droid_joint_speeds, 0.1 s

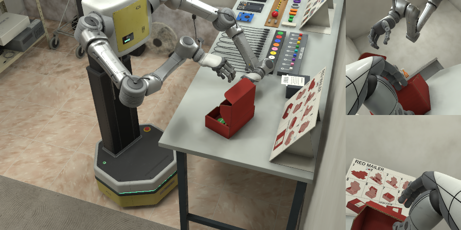R joints 69 30 -79 118 7 -86 108, 625 86 1097, 41 30 -86, 90 -2 43, 38, tips 14 24 134, 25 78 135, 7 78 135, -11 78 131. L joints 41 50 -76 55 0 76 50, 600 232 878, 3 -76 -65, -3 65 -76, 52, tips 13 -17 134, 25 -85 135, 6 -85 135, -11 -85 132. Torso joints 790. Base. Camera 1483 -1186 2240, -51 54 -67, 75 66 -4

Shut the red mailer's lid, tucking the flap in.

[0.21, -0.03, 0.32, -0.36, 0.99, 0.10, -0.32, 0.63, 0.000, 0.000, 0.000, 0.000, 0.000, 0.000, 0.000, 0.000, 0.000, 0.000, 0.000, 0.000, 0.00, 0.00, 0.00, 0.00, 0.00, 0.00, 0.00, 0.64, 0.000, 0.000, 0.000, 0.000, 0.000, 0.000, 0.000, 0.000, 0.000, 0.000, 0.000, 0.000, 0.000, 0.000, 0.000, 0.00]
